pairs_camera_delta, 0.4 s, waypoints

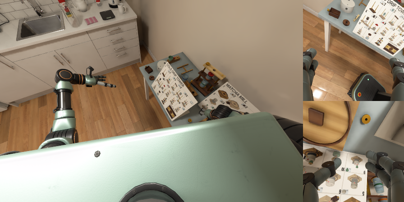R 394 107 725, 19 19 96, -76 -59 27, 43, tips 0 -31 145, 12 30 147, -12 29 147. L -299 -131 700, 65 -5 76, 69 46 -56, 126, tips 0 75 145, 12 -74 147, -12 -74 147. Base. Camera 891, 0 -43 -90

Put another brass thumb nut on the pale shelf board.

R: position x=-36 y=+6 z=+2 rotation rx=-4.1 ry=-7.0 rz=-30.0 grip=+1 thumb thumb_x=+0 thumb_y=+0 thumb_z=+0 index index_x=+0 index_y=+0 index_z=+0 middle middle_x=+0 middle_y=+0 middle_z=+0 | L: position x=+0 y=+0 z=+0 rotation rx=-0.1 ry=+0.0 rz=+0.0 | base forward=+0 left=+0 turn_left=+0.0
